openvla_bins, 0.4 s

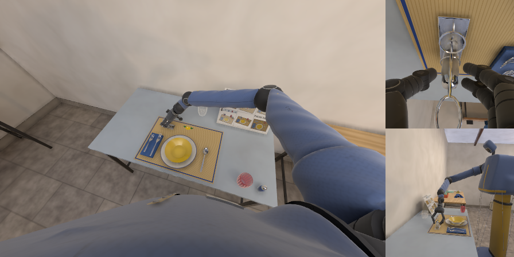R -226 -63 1062, -55 31 78, -31 79 -53, 45, tips 0 -35 176, 15 33 178, -15 33 178. Base. Head 4 55. Camera 911, 0 -57 -82

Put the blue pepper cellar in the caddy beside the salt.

128 109 101 127 128 128 76 128 128 128 128 128 128 128 128 128 128 128 128 128 128
